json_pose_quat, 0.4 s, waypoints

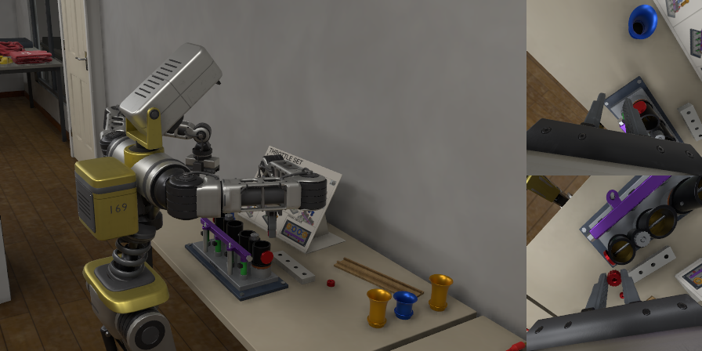R 411 -58 184, 1 0 -100, 47 88 0, 23. L 401 362 184, 0 0 -100, 60 -80 0, 32. Base. Camera -533 -1413 931, 53 79 -33, 83 -55 2
{"right": {"position": [0.411, -0.058, 0.184], "rotation": [0.003, 0.242, 0.970, -0.002], "gripper": 0.023}, "left": {"position": [0.401, 0.362, 0.184], "rotation": [0.001, 0.949, 0.317, 0.002], "gripper": 0.032}, "base": [0.000, 0.000, 0.000]}

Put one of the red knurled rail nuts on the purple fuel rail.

{"right": {"position": [0.377, -0.036, 0.204], "rotation": [0.000, -0.005, 1.000, -0.002], "gripper": 0.001}, "left": {"position": [0.401, 0.361, 0.184]}}
